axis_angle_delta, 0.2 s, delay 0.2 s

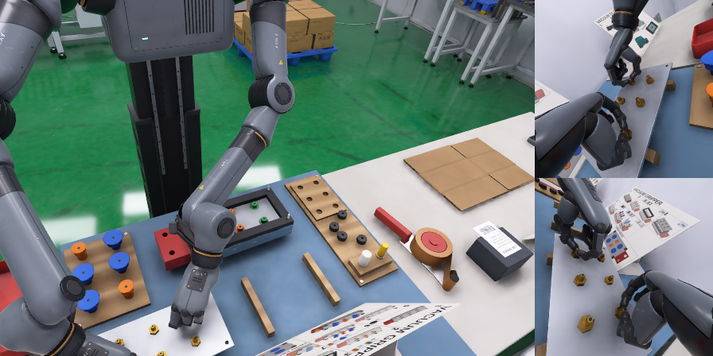R 621 -294 51, 3 8 -100, 71 70 8, 0, tips 16 36 108, 25 55 109, 6 45 63, -14 43 56. L 559 -151 51, 4 -8 -100, -76 64 -8, 0, tips 17 -36 108, 25 -56 109, 6 -45 63, -13 -42 57. Base. Camera 937 -230 821, -62 39 -68, 46 88 9

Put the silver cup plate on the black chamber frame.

right position: -0.8 0.8 5.1; rotation: -0.01 -0.48 0.88 0.1; thumb: 0.6 2.7 -1.8; index: -0.2 -2.5 -2.1; middle: 0.0 0.0 0.0; ring: 0.0 0.0 0.0
left position: -0.8 0.8 5.1; rotation: 0.02 -0.03 -1.00 0.2; thumb: 0.5 -2.6 -1.8; index: -0.2 2.3 -2.0; middle: 0.0 0.0 0.0; ring: 0.0 0.0 0.0
base: 0.0 0.0 0.0
